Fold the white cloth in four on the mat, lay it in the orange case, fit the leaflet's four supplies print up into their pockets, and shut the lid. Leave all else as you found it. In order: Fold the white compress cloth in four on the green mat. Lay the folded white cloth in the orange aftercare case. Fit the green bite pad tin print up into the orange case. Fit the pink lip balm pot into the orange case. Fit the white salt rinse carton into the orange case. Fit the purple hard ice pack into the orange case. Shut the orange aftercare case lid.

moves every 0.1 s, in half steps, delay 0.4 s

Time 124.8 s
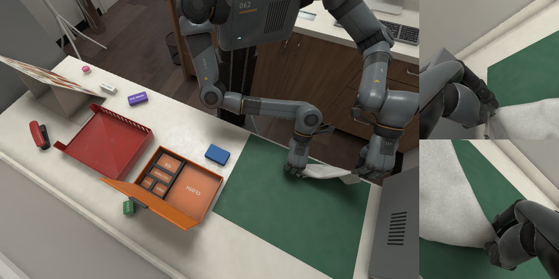C563 R572691312499600498472498404000t516550618i525561625m506554621r487555621e497650373 L613659299498599489518511598000t516453621i524448625m506449623r487453621e647630411

R498486501
Rt505522487m500496498r500499500
Rt505523487i498474489m500495498
Rr500499500
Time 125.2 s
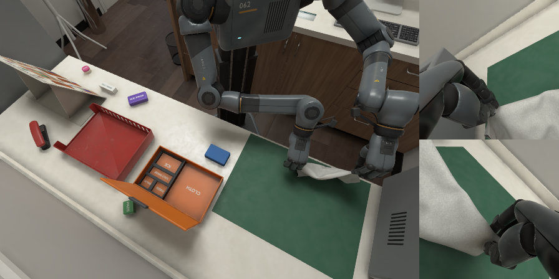C563 R571683313500600498472498404000t516550619i525562625m506554622r487554621e495649372 L613659299498599489518511598000t516453621i524448625m506449623r487453621e647630411

hold
Rr500499500
Rt505523486
R498496499 L498500499500502500500
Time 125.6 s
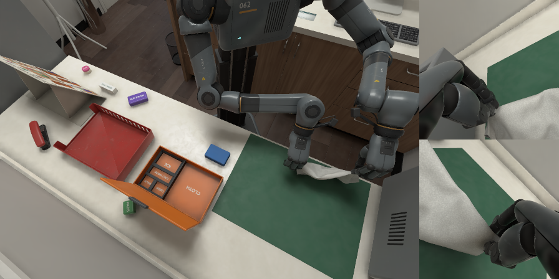C563 R571683313499600498472498404000t516550619i525562626m506553622r487553621e495649372 L613659299498599489518511598000t516453621i524448625m506449623r487453621e647630411

R488480499496502501500 L493498494498504501500
R475462499491504503500 L486496485495506503500
R463450498486506506500 L478494481493508502500
R457440496484506506500 L475494478491510502500
R456436495484506506500 L472494475491512502500
R454438495484506506500e469490485 L469494472491512502500
